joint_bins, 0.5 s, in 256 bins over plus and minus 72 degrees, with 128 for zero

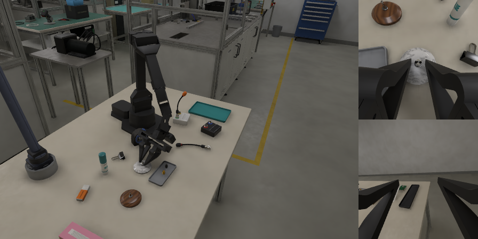R joints -77 -27 143 78 101 68, 281 -555 271, 88 47 -9, 46 -88 -10, 66. L joints 21 1 143 63 43 57, 277 254 28, -4 -63 -78, -100 7 0, 24. Camera 771 -227 667, -48 69 -54, 80 60 5

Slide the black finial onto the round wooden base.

128 128 128 128 128 128 255 128 120 129 128 127 130 160
